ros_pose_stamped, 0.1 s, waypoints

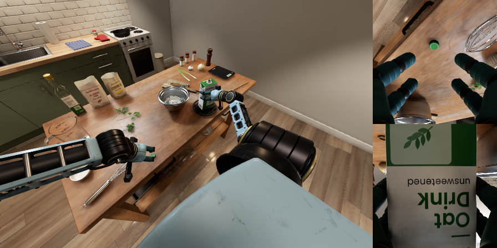R 482 -622 146, 88 -23 -42, 25 97 0, 83, tips 19 -53 131, 19 46 132, -19 45 132, -19 -56 134. L 399 -90 150, 24 -24 -94, 70 71 0, 45, tips 18 31 131, 19 -31 131, -19 -30 131, -19 30 131. Camera 108 -58 633, 45 -45 -77, -71 -71 0
right_pose: {position: {x: 0.4817, y: -0.6224, z: 0.1458}, orientation: {x: 0.108, y: 0.836, z: -0.068, w: 0.533}}
right_gripper: {position: 0.0828}
right_thumb: {thumb_x: 0.0187, thumb_y: -0.0526, thumb_z: 0.1312}
right_index: {index_x: 0.0186, index_y: 0.0463, index_z: 0.1319}
right_middle: {middle_x: -0.0186, middle_y: 0.0454, middle_z: 0.1315}
right_ring: {ring_x: -0.0186, ring_y: -0.0560, ring_z: 0.1336}
left_pose: {position: {x: 0.3987, y: -0.0905, z: 0.1501}, orientation: {x: 0.373, y: 0.912, z: -0.067, w: 0.158}}
left_gripper: {position: 0.0453}
left_thumb: {thumb_x: 0.0183, thumb_y: 0.0309, thumb_z: 0.1312}
left_index: {index_x: 0.0186, index_y: -0.0306, index_z: 0.1311}
left_middle: {middle_x: -0.0186, middle_y: -0.0304, middle_z: 0.1310}
left_ring: {ring_x: -0.0186, ring_y: 0.0301, ring_z: 0.1309}

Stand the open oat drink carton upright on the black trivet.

right_pose: {position: {x: 0.4817, y: -0.6219, z: 0.1347}, orientation: {x: 0.110, y: 0.837, z: -0.066, w: 0.531}}
right_gripper: {position: 0.0678}
right_thumb: {thumb_x: 0.0183, thumb_y: -0.0406, thumb_z: 0.1322}
right_index: {index_x: 0.0176, index_y: 0.0289, index_z: 0.1316}
right_middle: {middle_x: -0.0196, middle_y: 0.0294, middle_z: 0.1313}
right_ring: {ring_x: -0.0186, ring_y: -0.0440, ring_z: 0.1361}
left_pose: {position: {x: 0.3984, y: -0.0903, z: 0.1503}, orientation: {x: 0.373, y: 0.912, z: -0.068, w: 0.159}}
left_gripper: {position: 0.0450}
left_thumb: {thumb_x: 0.0183, thumb_y: 0.0307, thumb_z: 0.1312}
left_index: {index_x: 0.0186, index_y: -0.0311, index_z: 0.1315}
left_middle: {middle_x: -0.0186, middle_y: -0.0295, middle_z: 0.1310}
left_ring: {ring_x: -0.0186, ring_y: 0.0296, ring_z: 0.1309}
